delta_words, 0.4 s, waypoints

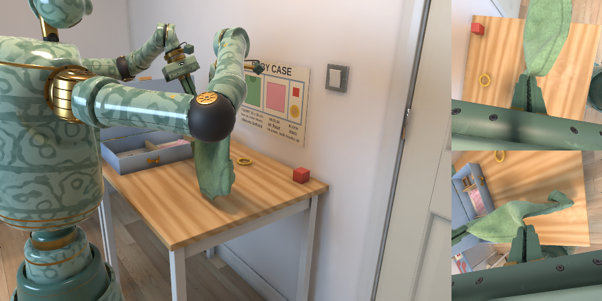R -10 259 1013, -12 87 48, 47 47 -75, 3. L -109 262 1182, 40 90 -19, -82 26 -51, 3. Base. Camera 592, 0 36 93, 100 0 0

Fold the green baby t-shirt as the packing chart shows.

R right 1 down 1 away 1 tipaway 0 close 2 L right 1 down 1 away 1 tipaway 0 close 3 B500500500
